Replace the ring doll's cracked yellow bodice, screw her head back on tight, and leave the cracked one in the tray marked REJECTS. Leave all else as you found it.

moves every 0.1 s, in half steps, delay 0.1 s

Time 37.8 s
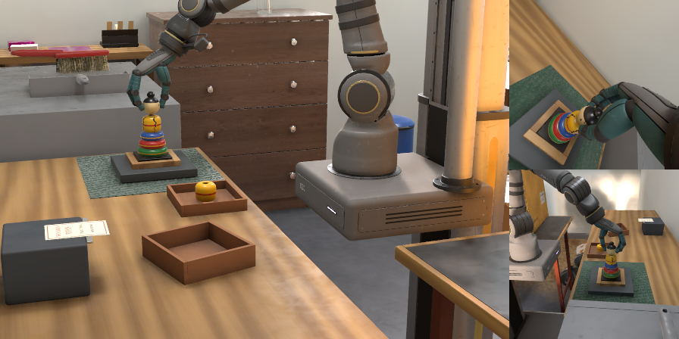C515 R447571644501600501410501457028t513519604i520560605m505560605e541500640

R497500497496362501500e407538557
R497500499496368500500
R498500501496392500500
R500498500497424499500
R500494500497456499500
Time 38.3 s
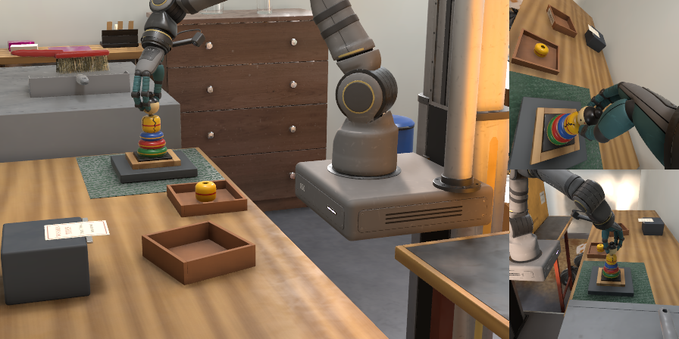C515 R446571644499600501469500405028t513519604i520560605m505560605e526508649

R499490498
R500488500
R500488500
hold
hold
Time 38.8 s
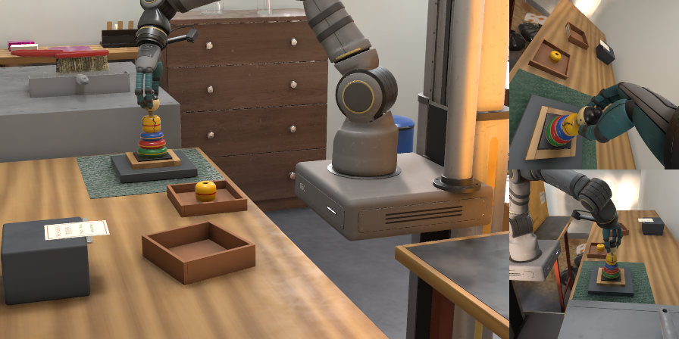C515 R447569644500600500477500403028t513519604i520560605m505560605e524509650

hold
hold
R500498500500518500500
R500496500500538500500
R500494500500570500500
R499492498500594500500
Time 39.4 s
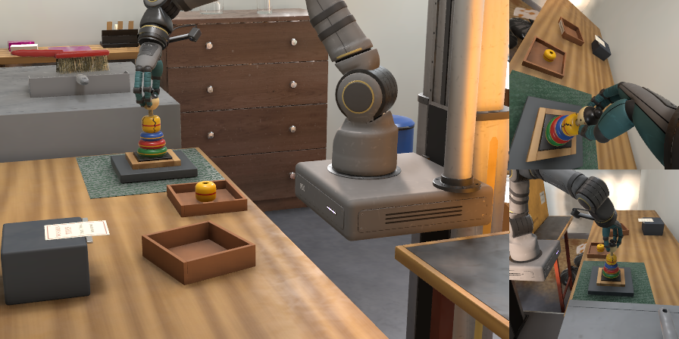C515 R447569644500600500461500408028t513519604i520560605m505560605e527506648

R500492500500606500500
R501492497500602500500
R505494485500580500500
R510496466500556500500
R518496437501544502500
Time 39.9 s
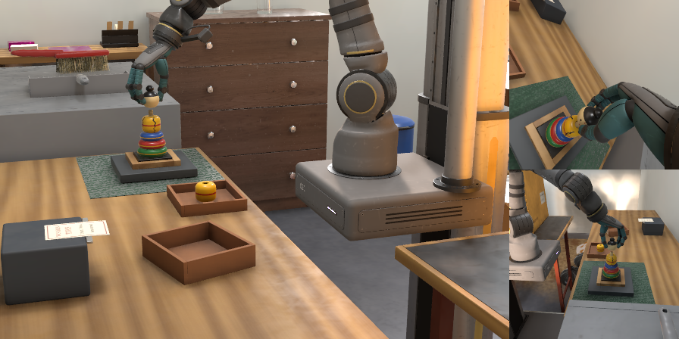C515 R447568642500600500415500447028t513519604i520560605m505560605e541501640

R525498412500542500500t503518496i498490498m500491497
R529508396500546500500
R530524393500548500500
R527554407500550500500
R522580426500552500500
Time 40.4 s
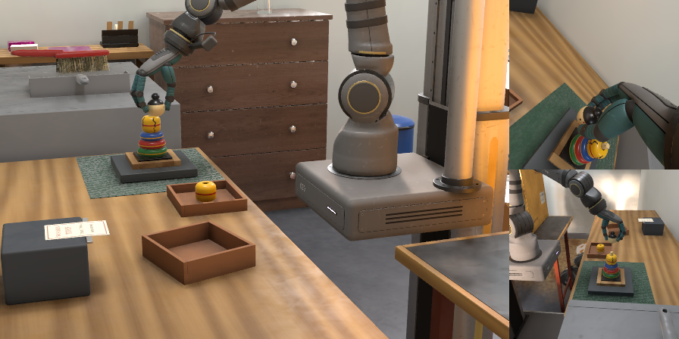C515 R453571624501600501403501476028t514519605i520560605m505559605e551499635

R514598454500552500500
R507606474501550502500t500518495
R501610487499542503500
R499610492499534503500
R499596496
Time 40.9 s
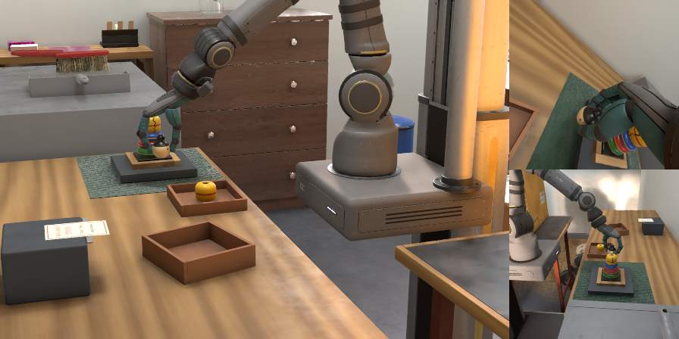C515 R455592617501600501400501508028t513519604i520560605m505559605e543500635

R499576496499512503500t501515496i499491498m500492497
R500550500t500506499i500496499m500497499
Rt500499500i500501500m500501500
Rt500499500
R498502501t500499500i499502500m500502500
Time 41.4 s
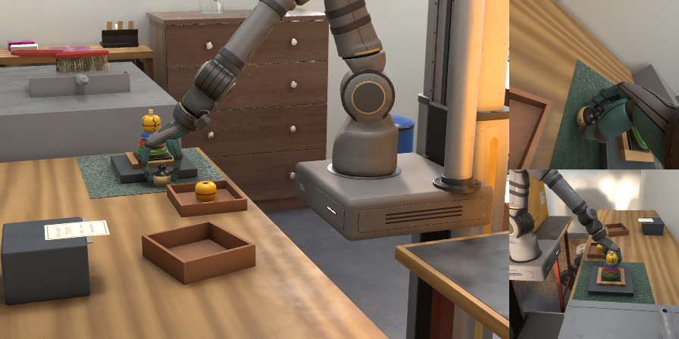C515 R455602617500600500401500513032t513517605i520561605m505561605e536502634

Rt500498500i500503500m500502500
Rt500496500i500505500m500505500
Rt500493500i500507500m500507500
Ri500505500
Rt500496500
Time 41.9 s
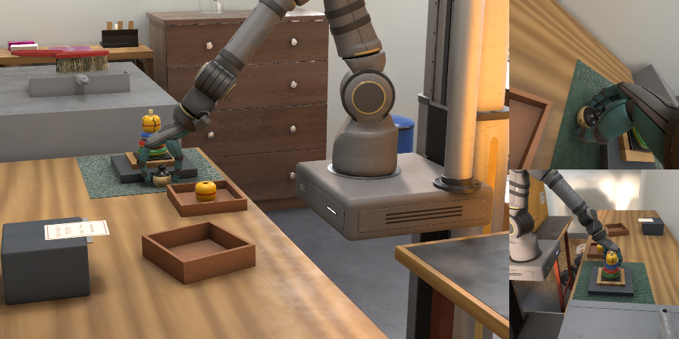C515 R455602617500600500401500513044t513511605i520568605m505567605e536502634

hold
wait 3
R500484500t500497500i500503500m500503500
R500466500
R499436503494502500500
R499412503490504502500
